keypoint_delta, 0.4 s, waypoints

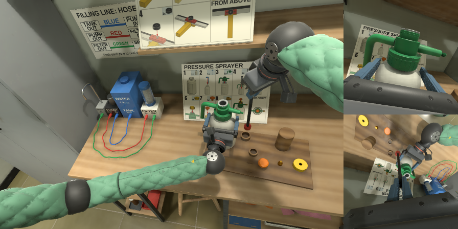R 161 442 446, -16 93 34, -90 1 -43, 9. L 89 659 545, 33 -1 95, 95 0 -33, 105. Base. Camera 842, -14 73 67, 98 19 0

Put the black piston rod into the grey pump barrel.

R449431570492500495507500503 L500502501485500505513501495 B500500500
